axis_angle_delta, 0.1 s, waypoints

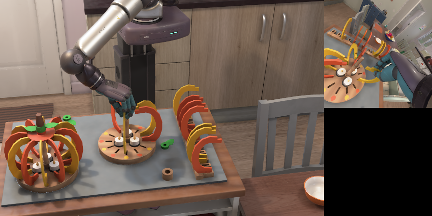R 595 -270 199, 6 13 -99, 40 91 14, 2, tips 15 41 124, 21 57 125, 4 59 127, -10 40 66, -22 39 59. Base. Camera 1829 -633 1076, -77 31 -56, 37 93 1

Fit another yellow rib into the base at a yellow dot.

position: 0.0 0.1 0.0; rotation: -0.64 0.45 -0.63 0.6; gripper: 0.1; thumb: 0.0 0.8 -0.3; index: 0.0 -0.5 -0.1; middle: 0.1 -0.2 -0.1; ring: 0.0 0.0 0.0; little: 0.0 0.0 0.0
base: -0.1 0.0 0.0
